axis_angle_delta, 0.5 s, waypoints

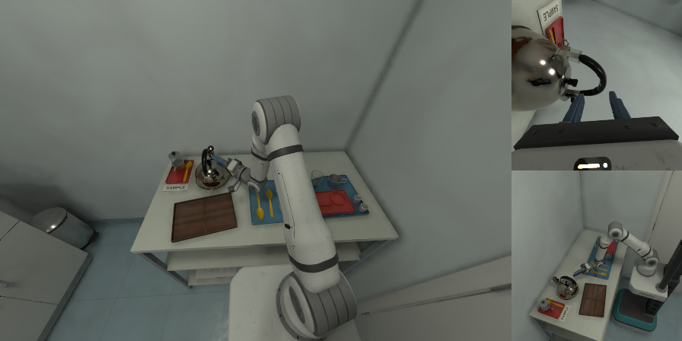R 602 292 1025, 58 81 5, -32 18 93, 46. Base. Camera 4 145 1571, 69 -4 -72, -6 -100 0

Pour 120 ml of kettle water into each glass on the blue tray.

position: -0.9 0.8 0.3; rotation: 0.87 0.06 0.48 10.1
base: 0.0 0.0 0.0
